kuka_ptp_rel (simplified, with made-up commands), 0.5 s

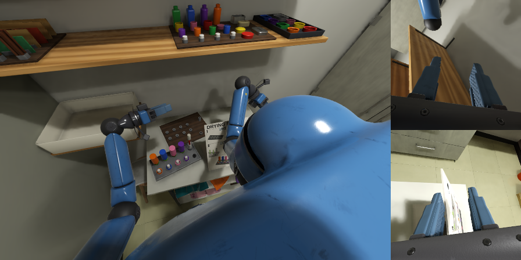R joints 50 32 95 -59 -113 -160, 266 -707 1123, -61 -50 -62, -79 36 50, 37. L joints -25 30 98 72 -75 -19, 512 -215 1239, -5 -100 -7, 87 0 -50, 45. Torso joints 720. Base. Head -38 52. Camera 90 -46 1638, 48 -38 -79, -62 -78 0

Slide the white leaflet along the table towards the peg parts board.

R: PTP_REL {A1 2.30, A2 -1.28, A3 5.63, A4 -0.58, A5 -0.72, A6 -5.10}
L: PTP_REL {A1 0.07, A2 0.07, A3 -0.24, A4 0.10, A5 0.00, A6 -0.14}
